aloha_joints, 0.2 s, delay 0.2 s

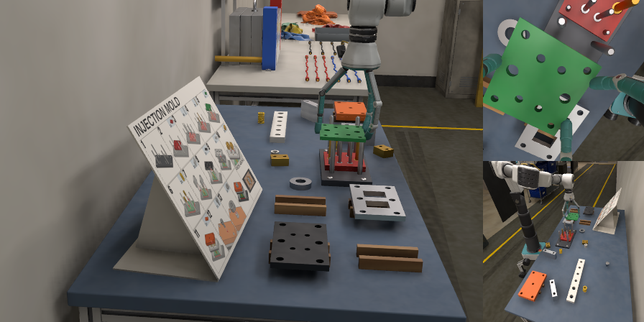R joints 91 51 -109 123 80 -74 -91, 485 -184 146, 0 1 -100, -96 28 0, 95, tips 0 -85 199, 31 23 199, -32 23 199. Torso joints 475. Base. Camera 987 1067 532, -18 -93 -33, -98 18 1
[1.589, 0.886, -1.899, 2.142, 1.401, -1.295, -1.580, 0.54, 0.000, -0.085, 0.199, 0.031, 0.023, 0.199, -0.032, 0.023, 0.199, 0.475, 0.000, 0.000, 0.000]

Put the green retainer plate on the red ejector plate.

[1.628, 1.079, -1.930, 2.151, 1.416, -1.298, -1.769, 0.46, 0.000, -0.066, 0.202, 0.024, 0.008, 0.196, -0.026, 0.011, 0.197, 0.473, 0.000, 0.000, 0.000]
